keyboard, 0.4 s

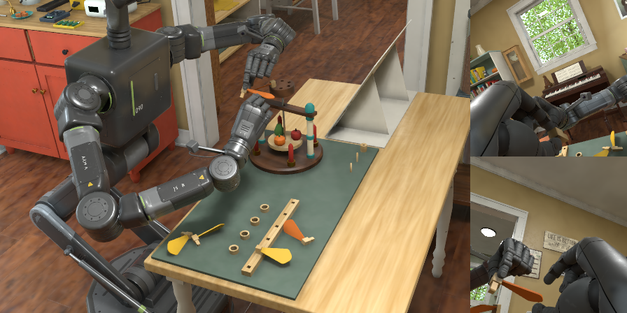R -2 679 1369, 31 13 94, 36 -93 1, 14, tips 15 26 125, 15 67 125, 7 43 72, -10 41 64, -21 39 58. L -23 660 1450, -39 73 -56, 12 65 75, 0, tips 15 -37 124, 16 -59 125, 7 -44 63, -10 -42 56, -22 -42 51. Base. Camera 955, -4 52 86, 100 8 0

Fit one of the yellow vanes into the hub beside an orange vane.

R> a38 f45 s59 k15 q3 l10 middle -1 1 1 ring 0 0 1 little 0 0 1 L> d40 r7 w31 i8 e6 l11
